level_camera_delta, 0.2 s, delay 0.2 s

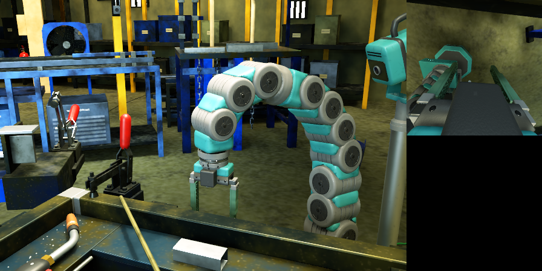R 20 448 827, 0 100 0, -92 0 39, 80. Camera 1235, 0 28 96, 100 1 0

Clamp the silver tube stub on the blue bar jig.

R500483500
